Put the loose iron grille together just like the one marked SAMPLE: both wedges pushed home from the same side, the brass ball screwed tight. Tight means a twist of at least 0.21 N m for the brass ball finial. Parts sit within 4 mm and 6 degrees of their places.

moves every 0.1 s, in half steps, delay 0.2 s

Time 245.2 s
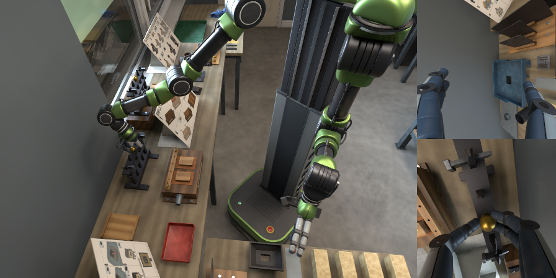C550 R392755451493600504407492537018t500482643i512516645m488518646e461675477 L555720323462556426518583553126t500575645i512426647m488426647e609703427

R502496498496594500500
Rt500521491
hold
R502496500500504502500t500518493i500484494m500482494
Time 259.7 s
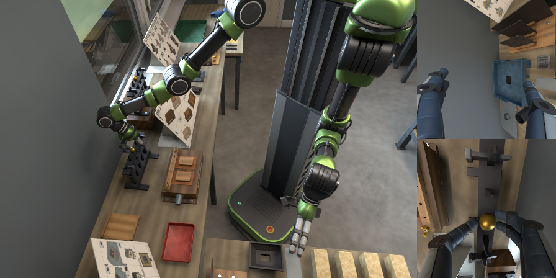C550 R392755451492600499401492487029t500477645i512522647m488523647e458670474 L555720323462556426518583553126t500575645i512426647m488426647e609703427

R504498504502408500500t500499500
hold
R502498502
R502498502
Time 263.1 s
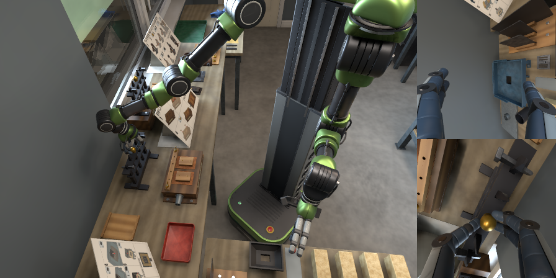C550 R392755451494600497408493461017t500483644i512517646m488518646e458670472 L555720323462556426518583553126t500575645i512426647m488426647e609703428

R504492500500532500500
R504492500500520500500
hold
hold
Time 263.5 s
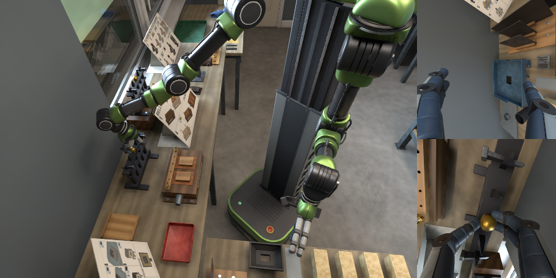C550 R392755451493600499402493480017t500483644i512517646m488518646e457670473 L555720323462556426518583553126t500575645i512426647m488426647e609703428

R506492501
hold
hold
hold
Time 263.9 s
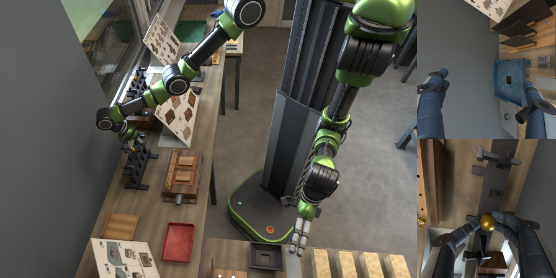C550 R392755451493600499402493483017t500483644i512517646m488518646e457670473 L555720323462556426518583553126t500575645i512426647m488426647e609703428

R504492500500524500500
R504492500500546500500
R504492500500564500500
R504492500500564500500
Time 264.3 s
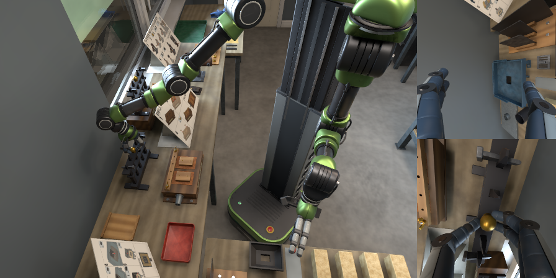C550 R392755451493600499401493487017t500483644i512517646m488518646e458670473 L555720323462556426518583553126t500575645i512426647m488426647e609703428

R504492500500544500500
R506492499498522500500
hold
hold
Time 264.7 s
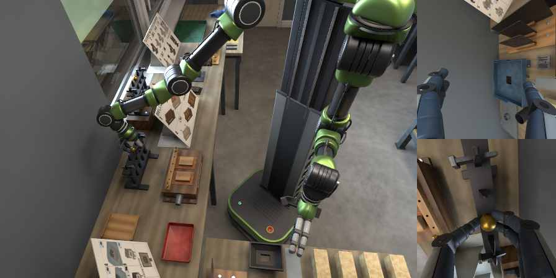C550 R392755451494600502403493522017t500483644i512517646m488518646e459673476 L555720323462556426518583553126t500575645i512426647m488426647e609703428

R504492500
R504492500500504500500
R504492500500524500500
R504492500500546500500
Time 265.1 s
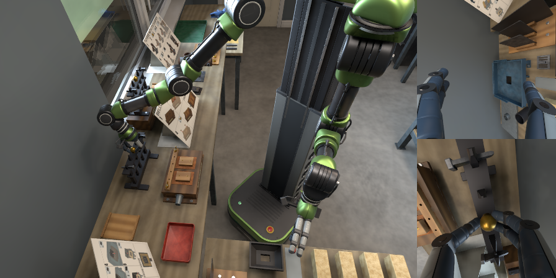C550 R392755451493600502403493525017t500483644i512517646m488518646e460673476 L555720323462556426518583553126t500575645i512426647m488426647e609703428

R504492500500562500500
R504492500500562500500
R504492498500544500500
hold
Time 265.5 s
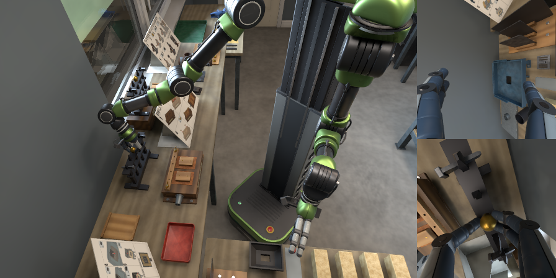C550 R392755451494600503411493546017t500483644i512517646m488518646e461676478 L555720323462556426518583553126t500575645i512426647m488426647e609703428

R504492500500508502500
hold
hold
hold
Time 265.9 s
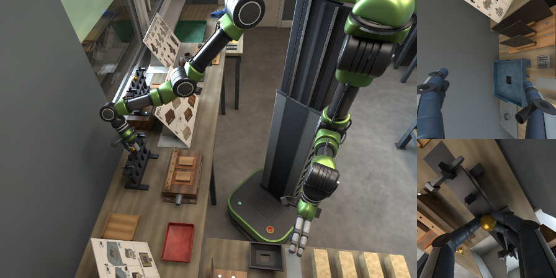C550 R392755451495600505422493562017t500483644i512517646m488518646e464678479 L555720323462556426518583553126t500575645i512426647m488426647e609703428

R504492500500522500500
R502492500500546500500
R502492500500564500500
R502492500500564500500
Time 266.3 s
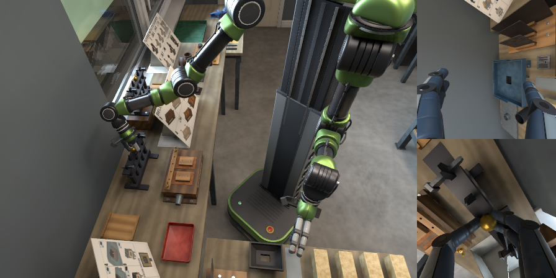C550 R392755451495600505424493564017t500483644i512517646m488518646e464679479 L555720323462556426518583553126t500575645i512426647m488426647e609703428

R504492500498544500500t500529484i500473487
R504492500498522502500
hold
hold
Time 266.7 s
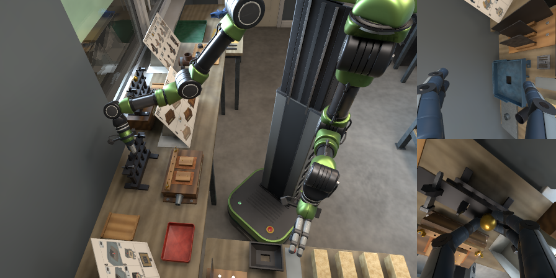C550 R392755451497600506451493587017t500483644i512517646m488518646e468683481 L555720323462556426518583553126t500575645i512426647m488426647e609703428

hold
R504492500500498500500t500523489i500480491m500479491
R504492500500496500500t500508497i500493498m500492498
R504492500500494500500t500499500i500501500m500501500
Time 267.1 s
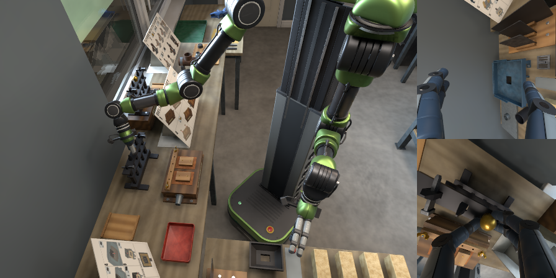C550 R392755450497600506454493588017t500483644i512517646m488518646e469684482 L555720323462556426518583553126t500575645i512426647m488426647e609703428

R504492500500484500500t500498500i500502500m500502500
R504494502502448500500t500497500i500503500m500503500
R504496502502410500500i500502500m500503500
R506498503500382500500
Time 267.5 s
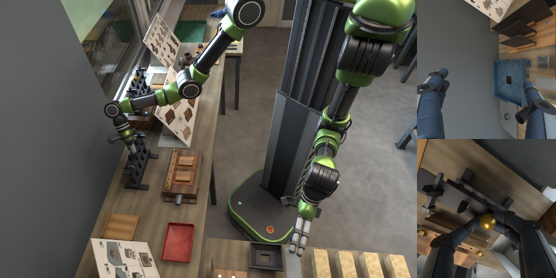C550 R392754451496600506447493585023t500480645i512520647m488520647e469683482 L555720323462556426518583553126t500575645i512426647m488426647e609703428

R506498503500372500500
R506498503500370498500t500499500i500501500
R506496503502370498500t500498500
R504496504502370498500i500501500
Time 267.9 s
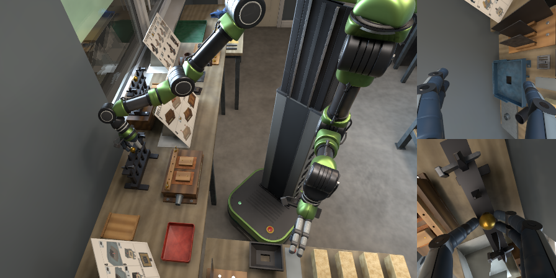C550 R392754451492600502405492531026t500479645i512521647m488523647e461676478 L555720322462556426518583553126t500575645i512426647m488426647e609703427

R504496504502368500500i500501500
R502496504502368500500t500499501
R504496504502376500500
R504496504502414500500
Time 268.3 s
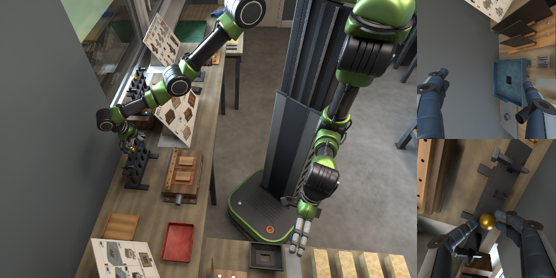C550 R392754451493600496412492454029t500477645i512523647m488523647e458670472 L555720323462556426518583553126t500575645i512426647m488426647e609703427

R504498502502456500500
hold
hold
hold
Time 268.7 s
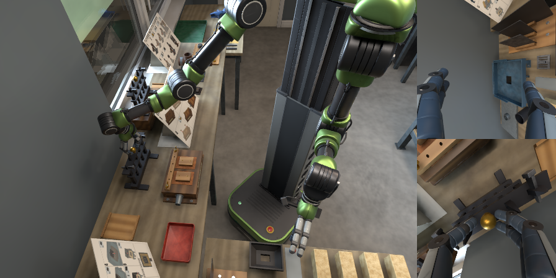C550 R392754452496600494443493418030t500476646i512523647m488523647e463674470 L555720322462556426518583553126t500575645i512426647m488426647e609703427

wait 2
R504500500
hold
R502500500
hold
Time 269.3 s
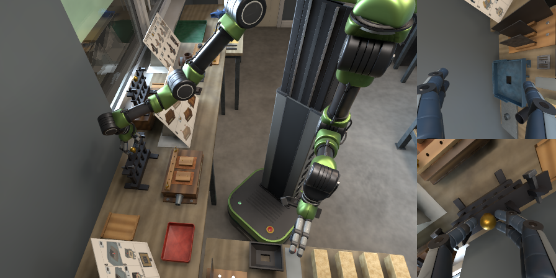C550 R392754452496600495444493418030t500476646i512523647m488523647e463674470 L555720322462556426518583553126t500575645i512426647m488426647e609703427

hold
hold
R504498502500502500500t500505500i500495500m500495500
R504498502500504500500t500506500m500494500
R504498502500506500500t500506500i500494500m500494500
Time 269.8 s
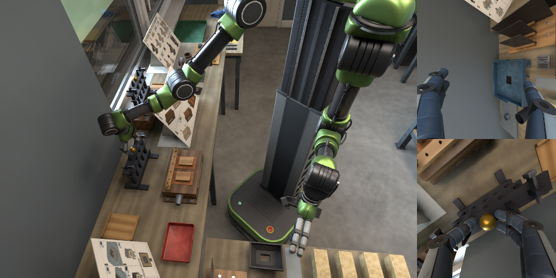C550 R392754452496600495443493418030t500476646i512523647m488523647e462674470 L555720322462556426518583553126t500575645i512426647m488426647e609703427

R502498502500508500500t500506500i500494500m500499500
R502498502500510500500t500507497i500494498m500493497
R504498502500512500500t500520491i500485494m500483493
R504498500500532500500t500529484i500477489m500474489
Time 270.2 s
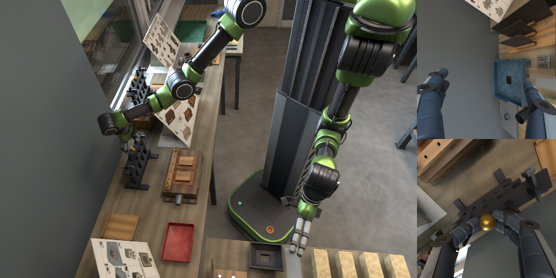C550 R392754452496600495440493420021t500481646i512519648m488520648e462674470 L555720322462556426518583553126t500575645i512426647m488426647e609703427

R504496500500554500500t500523489i500481492m500479492
R504496500500572500500t500522489
R504496500500574500500
R504494500500552500500t500523488i500481492m500478491
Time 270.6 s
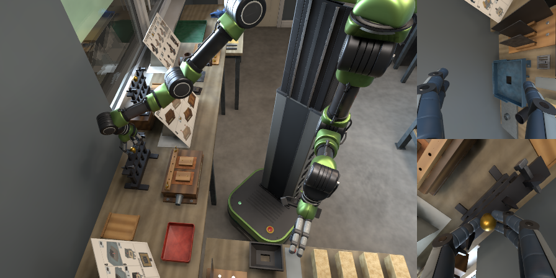C550 R392755451495600496424493435018t500483645i512517646m488518647e460672470 L555720323462556426518583553126t500575645i512426647m488426647e609703427

Rt500526486i500478490m500476490
R504496502498508500500
hold
hold
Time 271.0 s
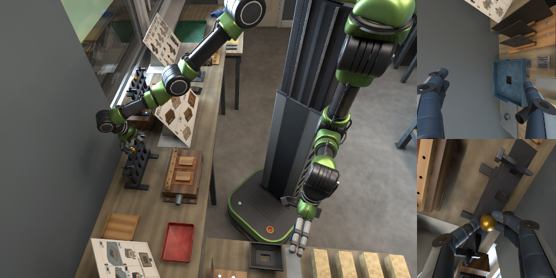C550 R392755451494600498409493459018t500483645i512517646m488518647e457669471 L555720323462556426518583553126t500575645i512426647m488426647e609703427

R504494500500524500500
R504494500500546500500
R504494500500564500500
R504494498500564500500
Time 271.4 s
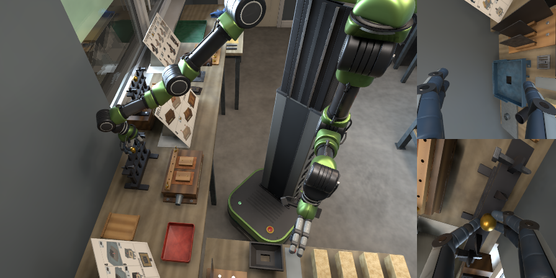C550 R392755451493600498406493467018t500483644i512517646m488518647e458670472 L555720323462556426518583553126t500575645i512426647m488426647e609703428

R504494500500544500500
R504494500500522500500
hold
hold
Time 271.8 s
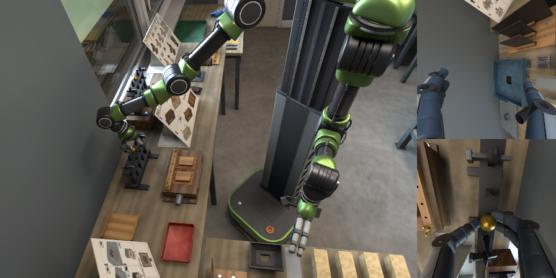C550 R392755451493600500400493499018t500483644i512517646m488518647e458671474 L555720323462556426518583553126t500575645i512426647m488426647e609703427

hold
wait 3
R504492502
hold
hold
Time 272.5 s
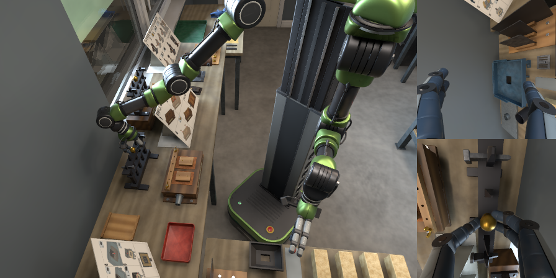C550 R392755451493600500400493501018t500483644i512517646m488518647e458671474 L555720323462556426518583553126t500575645i512426647m488426647e609703427

Rt500527486i500477490m500475489
Rt500530483i500474488m500472487
hold
R504492500500508500500
R504492500500520500500
R504492500500532500500
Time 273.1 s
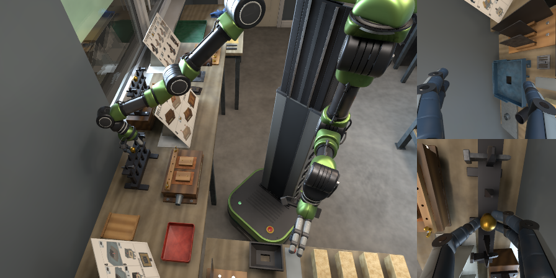C550 R392755451493600500400493501017t500483644i512517646m488518647e458671474 L555720323462556426518583553126t500575645i512426647m488426647e609703428

R504492500500538500500
R506492499500532500500
R506492499500520500500
hold
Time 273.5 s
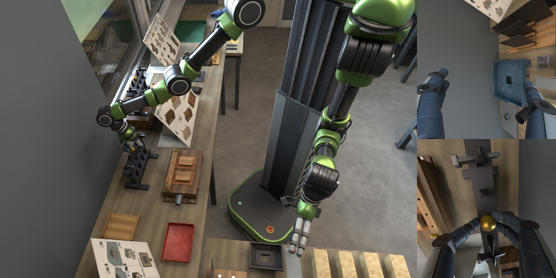C550 R392755451493600502402493519017t500483644i512517646m488518647e459672475 L555720323462556426518583553126t500575645i512426647m488426647e609703428

hold
hold
R504492500498524500500
R504492500498546500500
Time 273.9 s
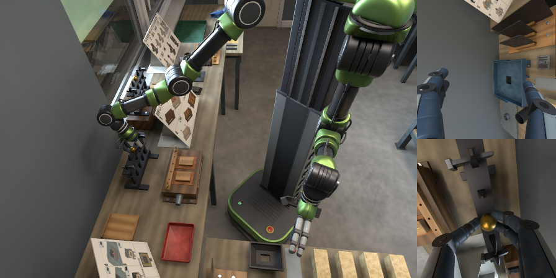C550 R392755451493600502403493525017t500483644i512517646m488518647e459673476 L555720323462556426518583553126t500575645i512426647m488426647e609703428

R502492500500562500500
R504492500500564500500
R504492498500546500500
hold
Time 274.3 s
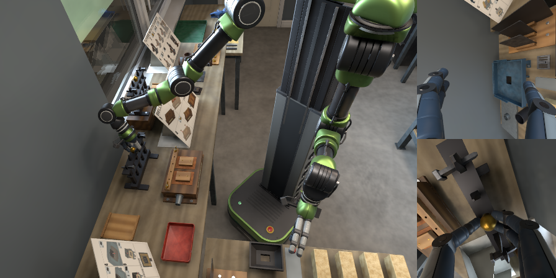C550 R392755451494600504413493550017t500483644i512517646m488518647e461676478 L555720323462556426518583553126t500575645i512426647m488426647e609703428

hold
hold
hold
R504492500500524502500
R504492500500546502500
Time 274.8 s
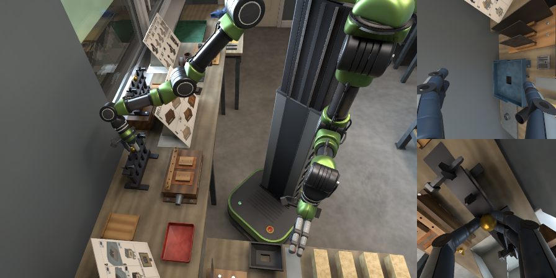C550 R392755451495600505422493562017t500483644i512517646m488518647e463678479 L555720323462556426518583553126t500575645i512426647m488426647e609703428

R504492500500562500500
R502492500498564500500
R502492500498546500500
hold
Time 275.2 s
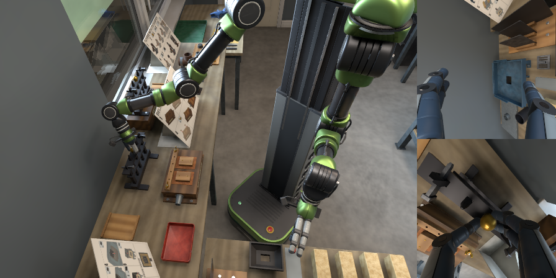C550 R392755450496600506437493577017t500483644i512517646m488518647e466681480 L555720323462556426518583553126t500575645i512426647m488426647e609703428

hold
hold
hold
hold
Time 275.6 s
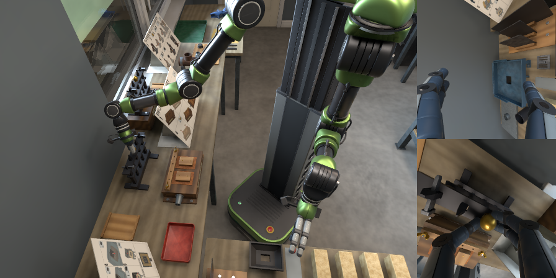C550 R392755450497600506454493588017t500483644i512517646m488518647e469683482 L555720323462556426518583553126t500575645i512426647m488426647e609703428

R504492500500498500500t500516494i500486495m500485495
R504492500500496500500t500501500i500499500m500499500
R504492500500494500500t500499500i500501500m500501500
R504494500500484502500t500498500i500503500m500503500
R506494501500448502500t500497499i500503499m500503499
R506498503502408500500i500503499m500503499
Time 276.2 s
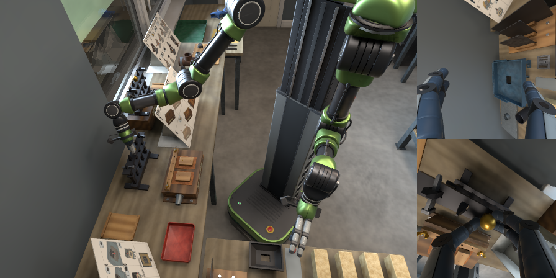C550 R392754450497600506452493587021t500481645i512519647m488520647e469683482 L555720323462556426518583553126t500575645i512426647m488426647e609703428

R506498503502382500500
R504498504502372498500m500501500
R506498503500370498500t500499500
R506496503500370498500t500498500
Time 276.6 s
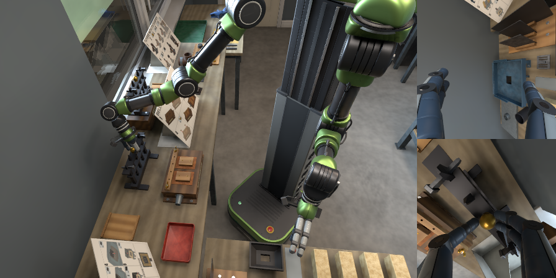C550 R392754451493600504419492557027t500478644i512522646m488523646e463678479 L555720323462556426518583553126t500575645i512426647m488426647e609703427

R506496503502370498500t500498501
R504496504502370500500
R502496504502368500500
R502496504502376500500
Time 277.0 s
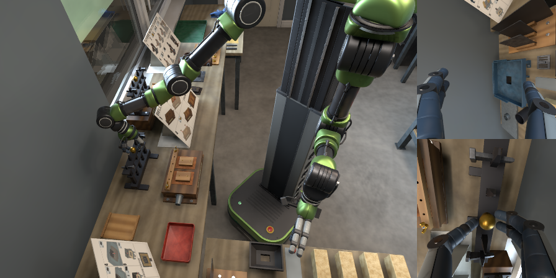C550 R392754451492600498402492482029t500477645i512523646m488523647e458671474 L555720323462556426518583553126t500575645i512426647m488426647e609703427

R502496502502414500500
R504498502502456500500
hold
hold
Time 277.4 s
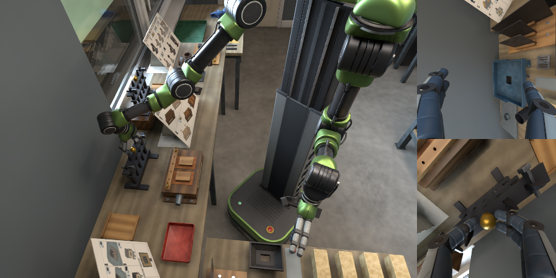C550 R392754452496600494439493421030t500476645i512523646m488523647e462674470 L555720322462556426518583553126t500575645i512426647m488426647e609703427

hold
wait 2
R504500500
hold
R502500500
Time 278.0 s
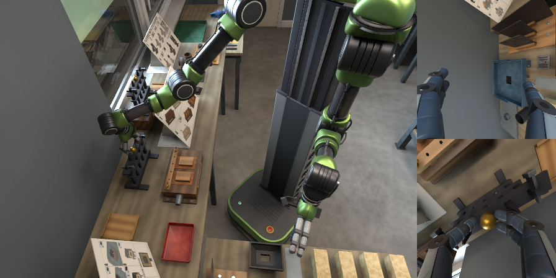C550 R392754452496600494444493418030t500476645i512523646m488523647e463674470 L555720323462556426518583553126t500575645i512426647m488426647e609703427

hold
hold
hold
R504498502500502500500t500504500i500497500m500496500
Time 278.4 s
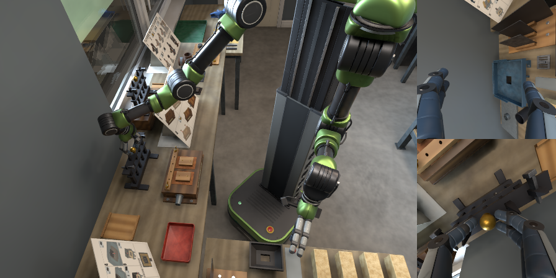C550 R392754452496600494444493418030t500476645i512523646m488523647e462674470 L555720322462556426518583553126t500575645i512426647m488426647e609703427

R504498502500504500500t500505500i500496500m500495500
R504498502500508500500t500505500m500495500
R502498502500508500500t500505500i500496500m500495500
R502498502500508500500t500501500i500501500m500499500
R504498502500512500500t500512495i500491497m500490496
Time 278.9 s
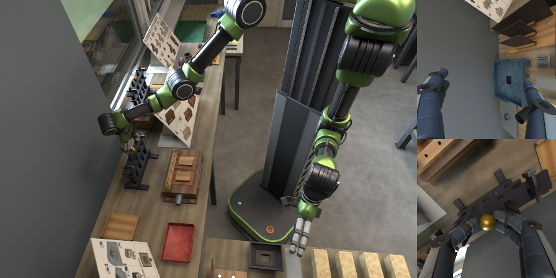C550 R392755452496600495442493419023t500480646i512520646m488520647e462674470 L555720322462556426518583553126t500575645i512426647m488426647e609703427

R504498500500532500500t500524488i500482493m500480492
R504498500500556500500t500532481i500474488m500473487
R504496500500572500500t500530483i500476489
R504494500500574500500i500475489m500473488
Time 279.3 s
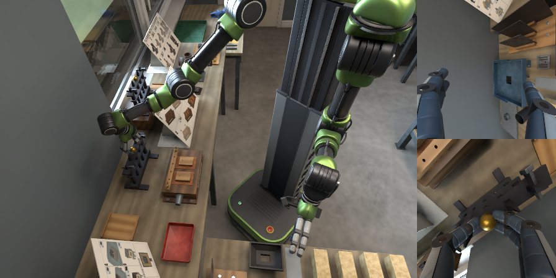C550 R392755452495600495435493425019t500483645i512518646m488519646e461673470 L555720322462556426518583553126t500575645i512426647m488426647e609703427

R504494500500552500500
hold
hold
hold
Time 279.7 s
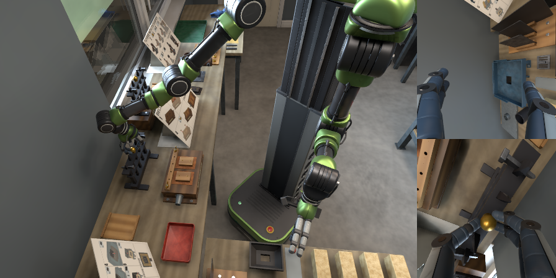C550 R392755451494600498410493457017t500484644i512518645m488518646e458670471 L555720323462556426518583553126t500575645i512426647m488426647e609703427

hold
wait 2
R504492502
hold
hold
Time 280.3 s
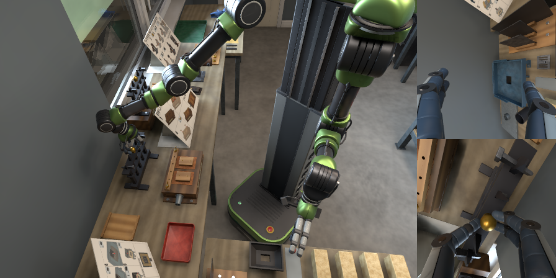C550 R392755451494600498409493460017t500484644i512518645m488518646e457669472 L555720323462556426518583553126t500575645i512426647m488426647e609703427

hold
R504492500500514500500
R506492499500528500500
R504492500500538500500
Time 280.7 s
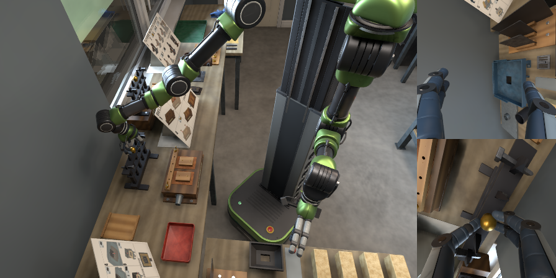C550 R392755451494600498409493460018t500484644i512518645m488518646e458670472 L555720323462556426518583553126t500575645i512426647m488426647e609703428

R506492499500538500500
R504492500500528500500
hold
hold
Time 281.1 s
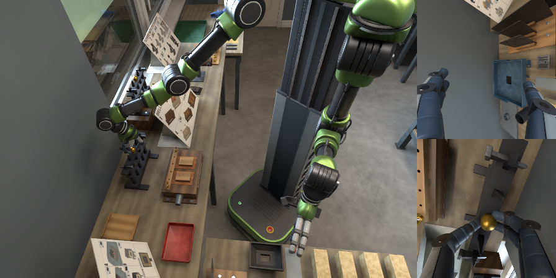C550 R392755451493600499402493479017t500484644i512518645m488518646e457670473 L555720323462556426518583553126t500575645i512426647m488426647e609703428

hold
R504492502500514500500
R504492502500528500500
R504492502500538500500
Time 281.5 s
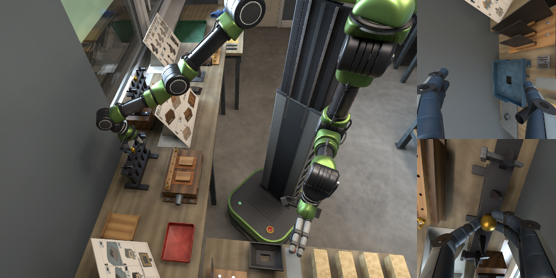C550 R392755451493600499402493483017t500484644i512517645m488519646e457670473 L555720322462556426518583553126t500575645i512426647m488426647e609703428

R506492501498540500500t500528485i500477490m500472487
R506492501498530500500
Ri500479491m500470486
hold
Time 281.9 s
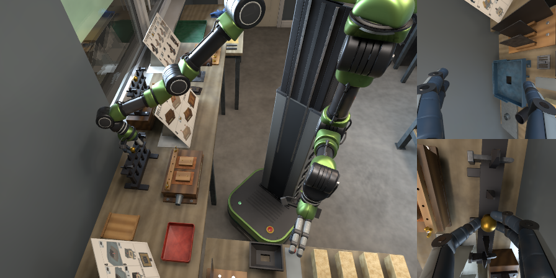C550 R392755451493600500400493503017t500484644i512515645m488520647e458671474 L555720322462556426518583553126t500575645i512426647m488426647e609703428

hold
hold
hold
hold
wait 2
